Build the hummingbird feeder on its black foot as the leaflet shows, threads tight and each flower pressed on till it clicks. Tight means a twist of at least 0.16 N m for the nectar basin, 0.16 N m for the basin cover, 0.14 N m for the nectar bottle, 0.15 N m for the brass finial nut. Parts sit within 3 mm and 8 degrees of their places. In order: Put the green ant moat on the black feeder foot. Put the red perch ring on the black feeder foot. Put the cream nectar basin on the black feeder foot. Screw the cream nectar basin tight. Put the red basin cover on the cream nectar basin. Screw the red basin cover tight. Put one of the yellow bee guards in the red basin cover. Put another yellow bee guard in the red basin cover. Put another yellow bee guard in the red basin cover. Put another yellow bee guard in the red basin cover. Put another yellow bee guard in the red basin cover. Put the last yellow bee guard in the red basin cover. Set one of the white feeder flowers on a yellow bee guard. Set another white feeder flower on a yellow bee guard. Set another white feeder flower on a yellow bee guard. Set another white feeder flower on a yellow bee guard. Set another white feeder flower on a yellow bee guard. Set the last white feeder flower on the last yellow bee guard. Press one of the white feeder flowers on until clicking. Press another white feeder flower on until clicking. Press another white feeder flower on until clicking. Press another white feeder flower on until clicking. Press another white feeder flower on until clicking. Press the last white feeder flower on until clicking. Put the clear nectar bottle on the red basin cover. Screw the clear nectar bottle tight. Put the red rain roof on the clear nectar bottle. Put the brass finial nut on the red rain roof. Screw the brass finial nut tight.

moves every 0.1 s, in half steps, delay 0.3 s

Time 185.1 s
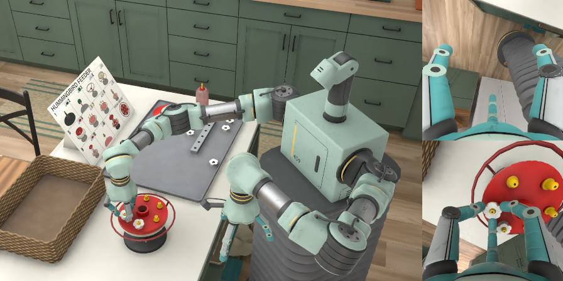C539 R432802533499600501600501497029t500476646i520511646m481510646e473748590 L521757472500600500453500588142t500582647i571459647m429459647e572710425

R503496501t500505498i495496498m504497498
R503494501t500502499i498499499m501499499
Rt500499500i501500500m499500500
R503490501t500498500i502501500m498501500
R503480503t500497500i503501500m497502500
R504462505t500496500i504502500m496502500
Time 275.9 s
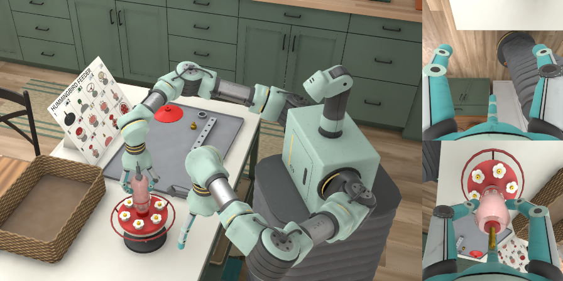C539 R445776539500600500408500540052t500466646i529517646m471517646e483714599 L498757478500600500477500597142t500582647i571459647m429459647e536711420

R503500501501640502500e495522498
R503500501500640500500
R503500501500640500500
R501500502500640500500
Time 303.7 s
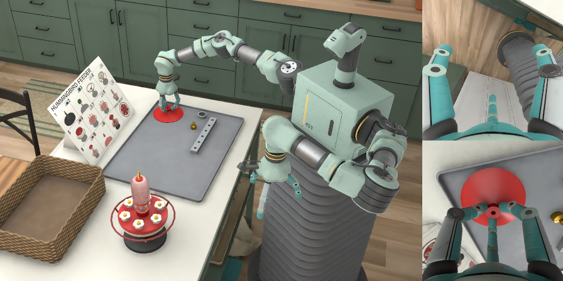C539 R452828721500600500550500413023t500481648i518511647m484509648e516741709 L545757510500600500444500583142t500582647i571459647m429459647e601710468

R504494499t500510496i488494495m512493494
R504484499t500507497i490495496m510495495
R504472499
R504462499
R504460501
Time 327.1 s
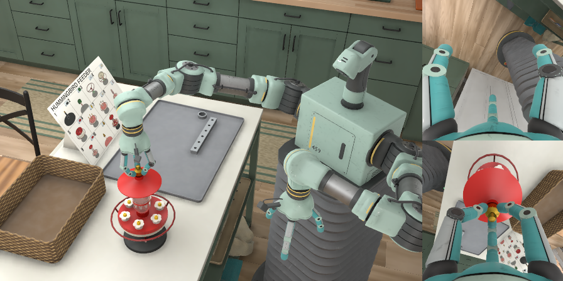C539 R445760539502600497405502532019t500482646i516508645m485508645e483713600 L556757475500600500435500576142t500582647i571459647m429459647e616710441

R504500501500646500500
R504500501500646500500t500516492i487489492m512488492
R504500499500646500500e496524484
R504500499500646500500
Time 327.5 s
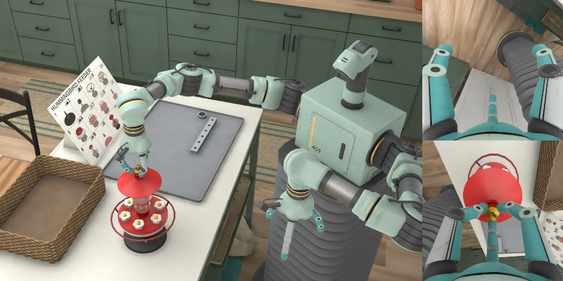C539 R446760539499600497453503588019t500482646i516508645m485508645e482715600 L556757476500600500435500576142t500582647i571459647m429459647e616710441

R504500499500646500500
R502500499500646500500
R502500499500646500500
R502500499502646499500e503502478
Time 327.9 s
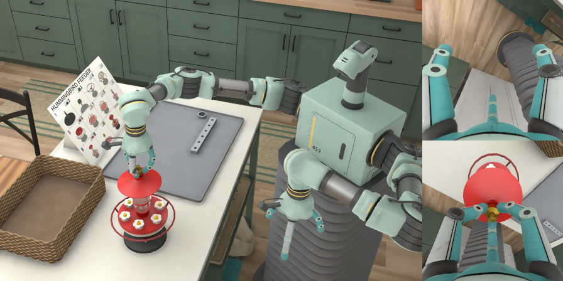C539 R446760539498600498533503595019t500482646i516508645m485508645e482718600 L556757475500600500435500576142t500582647i571459647m429459647e616710441

R502500499502646499500
R500500500502646499500e505492479
R500500500501646502500
R501500502501646502500e504492482
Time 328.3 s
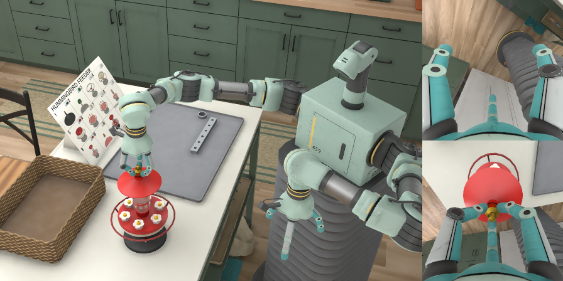C539 R446760539497600500592503540019t500482646i516508645m485508645e482720598 L556757475500600500435500576142t500582647i571459647m429459647e616710441

R501500502500646500500
R501500502500646500500e503498484
R501500502500646500500e503496484
R501500504500646500500
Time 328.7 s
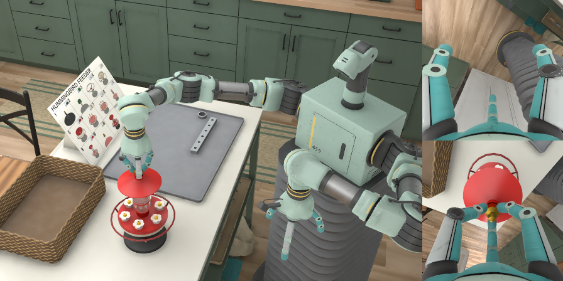C539 R446761539498600503592503460019t500482646i516508645m485508645e482719596 L556757475500600500435500576142t500582647i571459647m429459647e616710441

R501500504500638500500
R501500504500600500500e501502491
R501500504500556500500
hold
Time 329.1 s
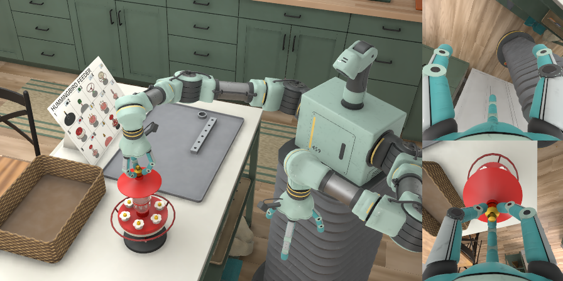C539 R445761539501600503532503405019t500482646i516508645m485508645e482718595 L556757475500600500435500576142t500582647i571459647m429459647e616710441

R503500503
hold
hold
Rt500508496i493494496m506494497
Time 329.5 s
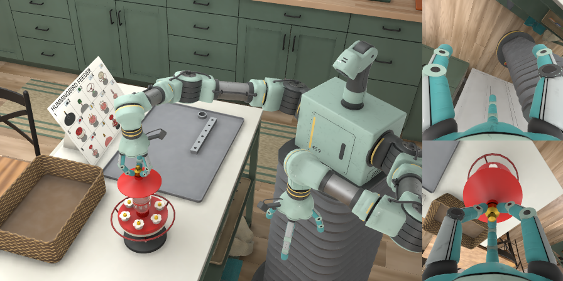C539 R445761539502600502489503401019t500482646i516508645m485508645e482718595 L556757475500600500435500576142t500582647i571459647m429459647e616710441

R503498503t500501500i499500500m501500500
R503496503t500499500i501501500m499501500
R503496503500496500500t500497500i502501500m498501500
R503496503496488501500t500496500i503501500m497501500
R503494503495472504500t500493500i506503500m493503500
R503494503495436504500i507504500m493504500
R505494502497398503500i505503500m495503500
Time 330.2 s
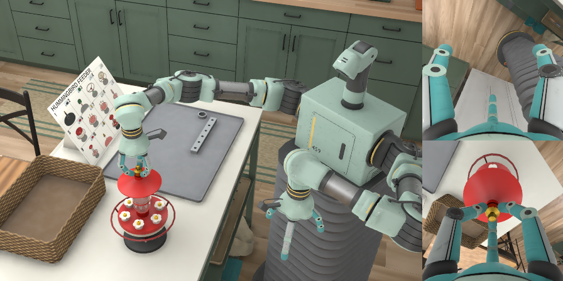C539 R445760539502600502489503401023t500480646i517509646m483509646e482718595 L556757475500600500435500576142t500582647i571459647m429459647e616710441

R505496502498372501500i502502501
R504496501500362500500t500499500
R503498501500360500500
R503498501500358500500
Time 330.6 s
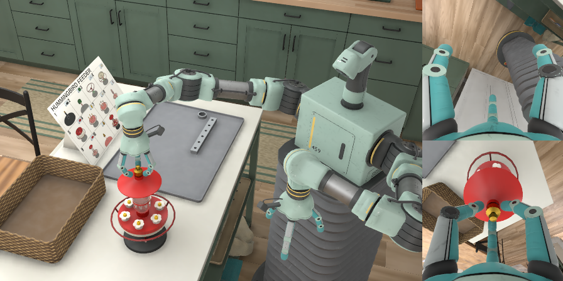C539 R445760539500600500518500402037t500473646i523513646m477513646e482718597 L556757476500600500435500576142t500582647i571459647m429459647e616710441

R503496501500358500500
R504496501500358500500
R504496501500358500500
R504496501500358500500
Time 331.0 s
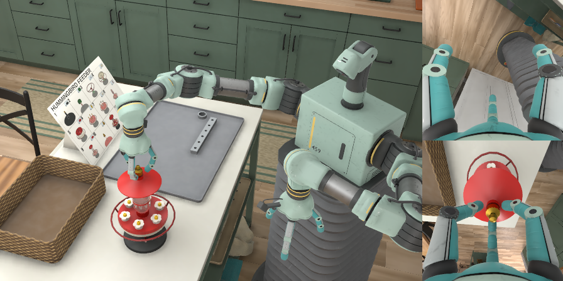C539 R445760539500600500582500443039t500472646i524514647m476513646e483715598 L556757475500600500435500576142t500582647i571459647m429459647e616710441

R503498501500358500500
R503496501500358500500
R503498501500358500500
R504498501500358500500
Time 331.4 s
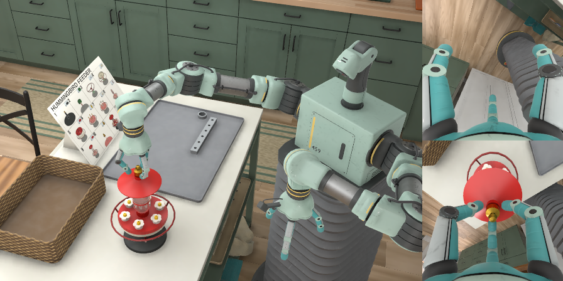C539 R445760539500600500598500520039t500472646i524514647m476513646e483712598 L556757475500600500435500576142t500582647i571459647m429459647e616710441

R504496501500358500500
R504496501500358500500
R503498501499358498500
R503498501499358498500
